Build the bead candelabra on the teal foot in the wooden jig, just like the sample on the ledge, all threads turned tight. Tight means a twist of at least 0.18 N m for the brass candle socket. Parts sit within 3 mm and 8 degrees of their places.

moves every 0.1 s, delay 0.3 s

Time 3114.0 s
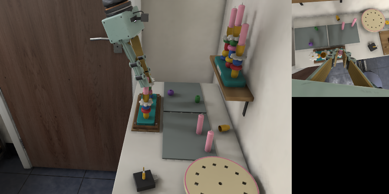C533 R498599433532594489467500406018e417425396

hold
hold
hold
hold
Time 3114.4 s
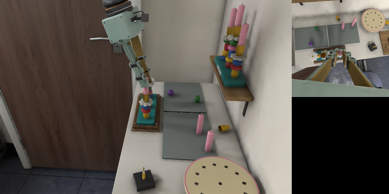C533 R498599433532594489467500406029e417425396

hold
hold
hold
hold
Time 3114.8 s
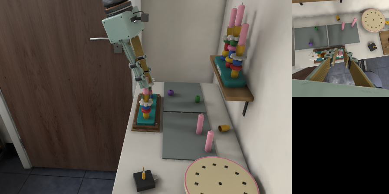C533 R498599433532594489467500406029e417425396

hold
R509494498499497499500
R521489495498494497518
R536493491497491495500
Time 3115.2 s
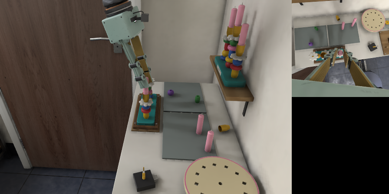C533 R498599433532594489467500406029e417425396

R546502488496488493500
R547510487496486492500
R541513490496486491500
R534515492496487491500
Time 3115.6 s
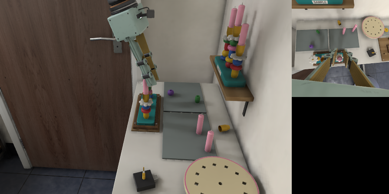C533 R509596430538592489477498403033e421427393

R532517493496488492500
R531516492497488492500
R532518492497488492500
R531519493497489492500
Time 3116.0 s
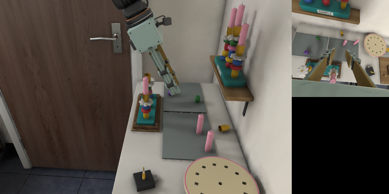C533 R527603425549587492498493400047e430433393

R532519493497489492500
R531520494497489493500
R531520494497489493500
R533526496498491494500
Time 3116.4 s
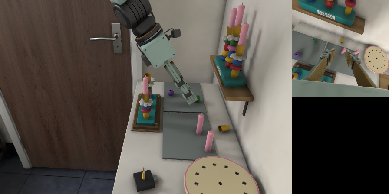C533 R539610422557582497512488401047e440441392

R535533497
R534536499500498498500
R530533501
R521523501
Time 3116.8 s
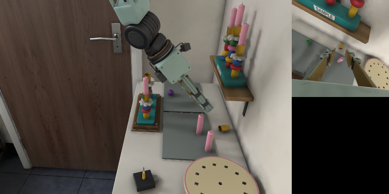C533 R555622420563577502524482405047e451453390

R511514500
R503505500
R501501501501500499500
hold
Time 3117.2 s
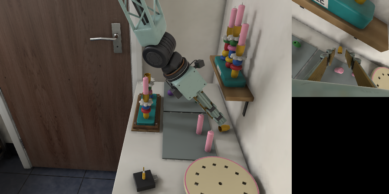C533 R565633420564577502525482405047e459465391

hold
hold
hold
R508510500
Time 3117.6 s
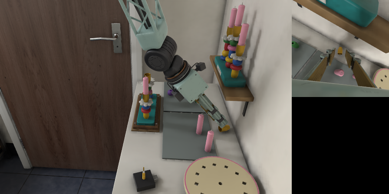C533 R565633420564577502524483405047e459465391

R515519500
R515520501
R509511501
R504503500
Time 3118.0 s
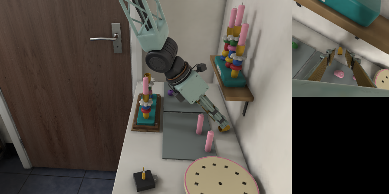C533 R568637420564577502524482405047e462469391

hold
hold
R500500500500500500474
hold
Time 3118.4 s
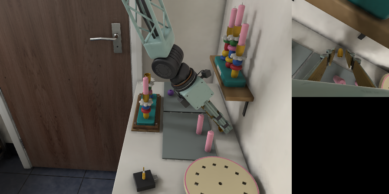C533 R571640420564577502524483405047e464473392

hold
hold
hold
hold
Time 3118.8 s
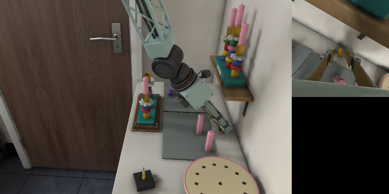C533 R571640420564577502524483405038e464473392

hold
R500500500500500500493
R500500500500500500504
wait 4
R497489504502502500500
R493478508504505500500
R489476512510513499500
R488482514517521498500
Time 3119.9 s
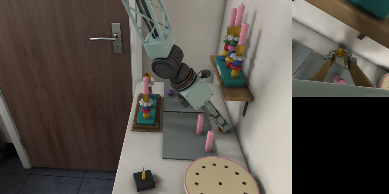C533 R570640420564577502524483404026e463471392

R486485516520525498500
R484483518520525498500
R483483520519525498500
R483484519519526498500
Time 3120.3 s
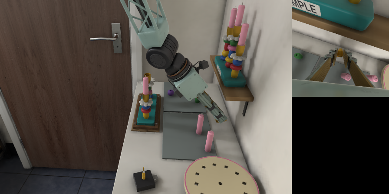C533 R565630427567575502497506400026e457465395

R483484519520525498500
R483483519521524497500
R483484519521524497500
R483484520520524497500
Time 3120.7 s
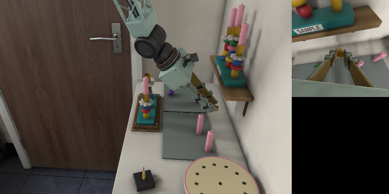C533 R558622435569572499461535415026e449460402

R484483519520524497500
R484483519520524497500
R483483519521524497500
R482483521521524496500
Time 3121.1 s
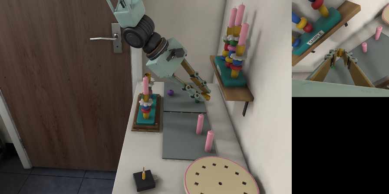C533 R550615443571570496438560448026e441455408

R482484520521524496500
R481485519521524496500
R479488517521523496500
R476491516521523496500
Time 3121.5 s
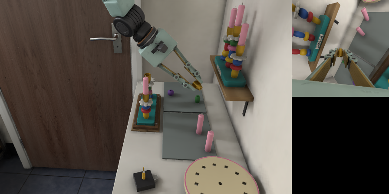C533 R543608452573568492431572494026e433452414

R475495514521523495500
R474497512521524495500
R473499511521524495500
R472501511521523495500
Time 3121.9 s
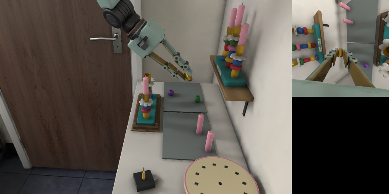C533 R533604458574567489442571541026e425449420

R472501511521523495500
R474501509519522495500
R484500506512514497500
R495500502504505500500
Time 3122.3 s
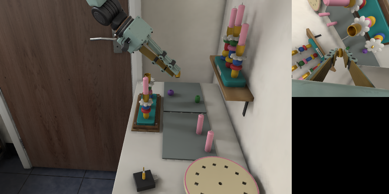C533 R521604463574565484468555578026e417449426

hold
hold
R487500505509510497500
R474501510518520493500
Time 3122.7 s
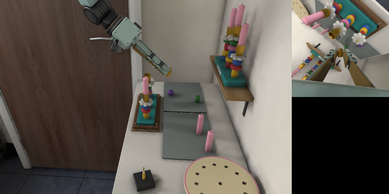C533 R517604464573566482480546586026e415449429

R467501512520523492500
R471501510520523493500
R476502509520523494500
R480503508518521494500
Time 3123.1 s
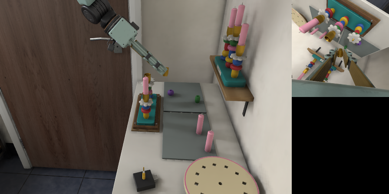C533 R509604467574565480499531595026e409450433

R484507506511513496500
R487510504505505499500
R493507502
R498502501
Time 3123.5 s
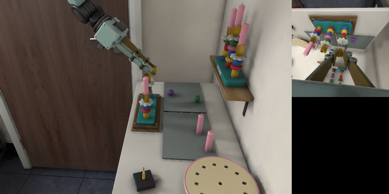C533 R499605471573564475532501595026e404452438

hold
hold
R500499499501501503500
R501499499502501507500
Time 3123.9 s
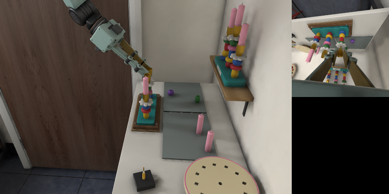C533 R497607472572564475533500594026e403453439

R501499499503500509500
R502499500504499510500
R501499500504500509500
R502498500504500509500
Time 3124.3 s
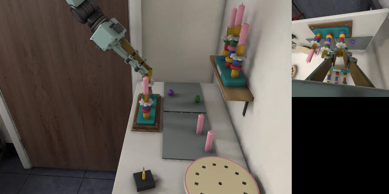C533 R497607471568569475534501594026e405450436

R501499500503500509500
R501500499503500508500
R501502500
R501504500
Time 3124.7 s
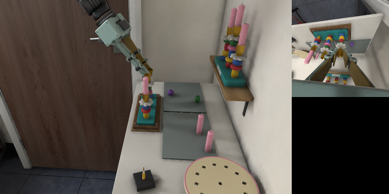C533 R497606471559578479533500594026e408446430

R500506500
R499507500
R499507500
hold
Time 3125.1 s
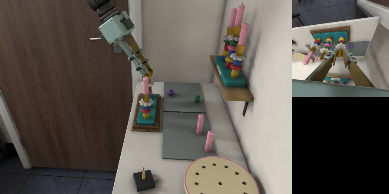C533 R498607471555581481534500594026e409445429

hold
R501502499
R500499499
R500498499
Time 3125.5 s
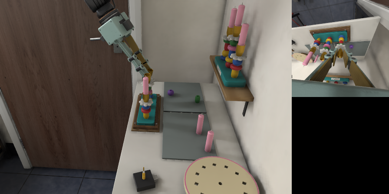C533 R498608471555581481534500594026e409446429

R500498500
hold
hold
R500500500
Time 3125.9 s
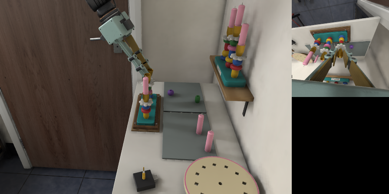C533 R498607471554582481534500594026e409445428

R500502500
R500503500
R500503500
R500503500
hold
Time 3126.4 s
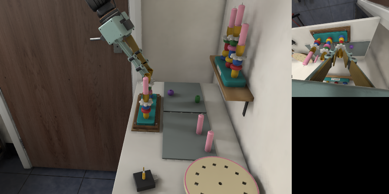C533 R498608471554582481534500594026e409445429

hold
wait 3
R501503500
R500503499
hold
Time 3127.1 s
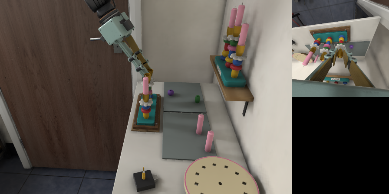C533 R498608471555581480534500594026e409446429

R499502500
R500501500
R500502500
R500503500
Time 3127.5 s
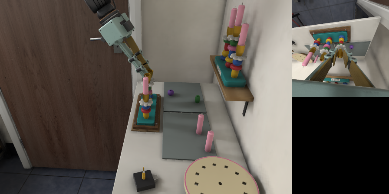C533 R498609471554582481534500594026e410446429

R501503500
R501504500
R500505500
R500505500500500500500
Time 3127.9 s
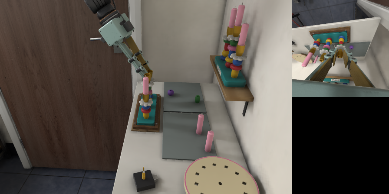C533 R498609471554582480534500594026e410446429

R501504500
R501503500499500500500
R501503500499500499500
hold
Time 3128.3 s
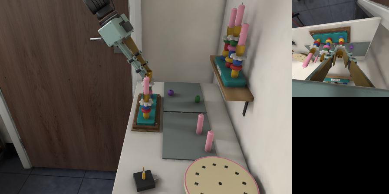C533 R497610471555581480534500594026e409447430

R500503500500500499500
hold
R501503500
R501503499500501500500
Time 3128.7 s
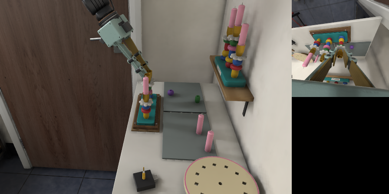C533 R497610471556580479534500594026e409447431

R500500500500500500500
hold
hold
hold
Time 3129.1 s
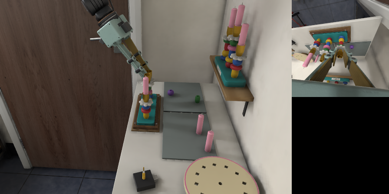C533 R497610471557580479534500594026e409448431

hold
R500500500500500500512
hold
hold
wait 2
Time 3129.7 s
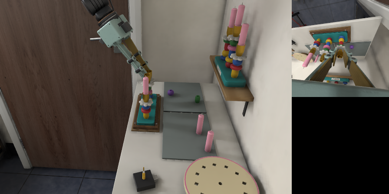C533 R497610471557580479534500594026e409447431

hold
R501500499501500503500
R503499498503500510500
R505498498505499515500
R506498498506497517500
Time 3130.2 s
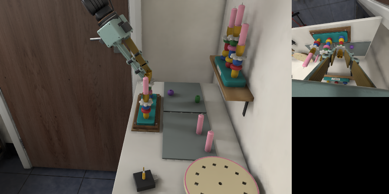C533 R497610471556581479534500594038e409447431

R505498498506495517500
R505497498507495517500
R505498499506494517500
R505499499505488515500
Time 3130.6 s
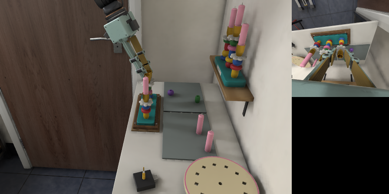C533 R499609471540591485531502595038e416444422

R504501500503483512500
R503500498503480511500
R503501499502478510500
R503500498501474508500
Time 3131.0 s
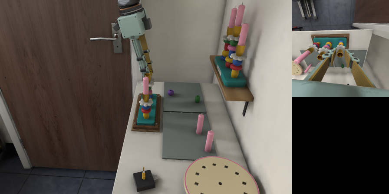C533 R501609470520598495518501598038e424443414

R501500500500470506500
R501500500499467505500
R501501500499465504500
R501501500499464503500
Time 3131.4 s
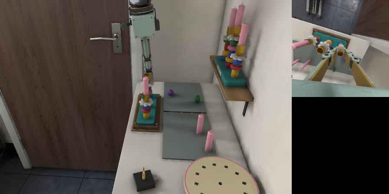C533 R502609470507600501476501597038e430445410

R501501499499462502500
R501501500499461501500
R501500500499461501500
R500499500499460501500
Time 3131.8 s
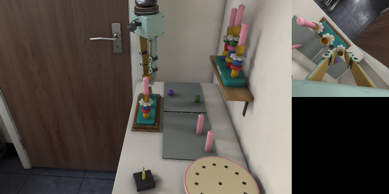C533 R502609470502600502435500576038e432447410

R500500500499459500500
R500501500499459500500
R500500501499459500500
R500500500500459500500
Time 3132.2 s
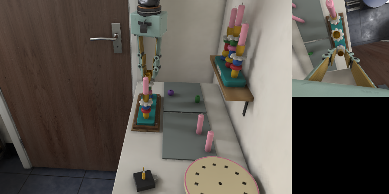C533 R502609469500600501402500518038e433448410

R500500500500459500500
R500500500500458500500
R500500500500458500500
R500500500500464500500
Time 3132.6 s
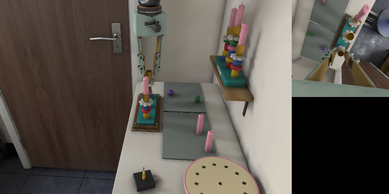C533 R502609470500600500406500465038e433449410

R500500500500480500500
R500500500500494500500
R500500500
hold
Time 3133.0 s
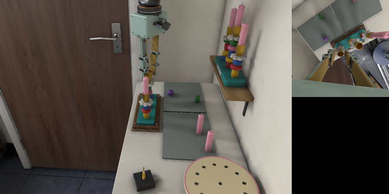C533 R502609470500600500441500419038e434449410

hold
R500500500500483500500
R500500500500465500500
R500500500500459500500
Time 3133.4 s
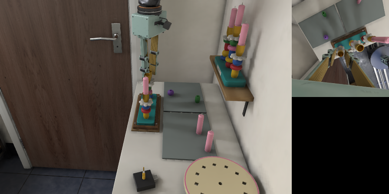C533 R502609470500600500441500419038e433449410

R500500500500459500500
R500500500500459500500
R500500500500462500500
R500500500500470500500
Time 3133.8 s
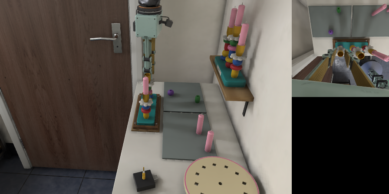C533 R502609470500600500493500400038e433449410

R500500500500479500500
R500500500500488500500
R500500500500494500500
hold
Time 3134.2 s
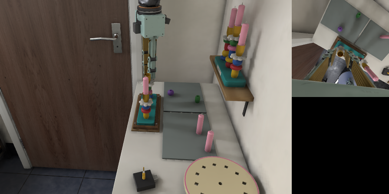C533 R502609470500600500541500409038e433449411

hold
R500500500500500500462
hold
hold
hold
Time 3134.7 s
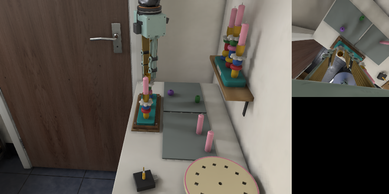C533 R502609470500600500544500410038e433449411

hold
hold
hold
hold
